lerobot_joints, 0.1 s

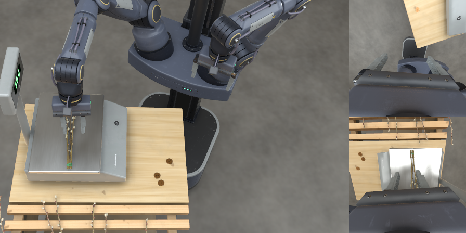R joints 2 47 24 48 -33 78 -14, 661 -175 222, 23 12 -96, 48 -87 0, 44. L joints -35 3 -8 94 -17 92 28, 351 162 317, 0 0 -100, 0 -100 0, 110. Torso joints 537. Camera 1282 260 1423, -55 -11 -82, -37 92 12
{"right_j1.pos": 1.8, "right_j2.pos": 46.9, "right_j3.pos": 23.8, "right_j4.pos": 48.4, "right_j5.pos": -33.2, "right_j6.pos": 77.9, "right_j7.pos": -13.5, "right_grip.pos": 40, "left_j1.pos": -34.9, "left_j2.pos": 2.8, "left_j3.pos": -7.7, "left_j4.pos": 94.3, "left_j5.pos": -17.4, "left_j6.pos": 92.3, "left_j7.pos": 27.9, "left_grip.pos": 100, "t1.pos": 536.9}

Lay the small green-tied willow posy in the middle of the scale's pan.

{"right_j1.pos": 2.1, "right_j2.pos": 44.3, "right_j3.pos": 24.1, "right_j4.pos": 51.4, "right_j5.pos": -32.6, "right_j6.pos": 77.9, "right_j7.pos": -12.8, "right_grip.pos": 40, "left_j1.pos": -34.9, "left_j2.pos": 2.8, "left_j3.pos": -7.7, "left_j4.pos": 94.3, "left_j5.pos": -17.4, "left_j6.pos": 92.3, "left_j7.pos": 27.9, "left_grip.pos": 100, "t1.pos": 536.9}
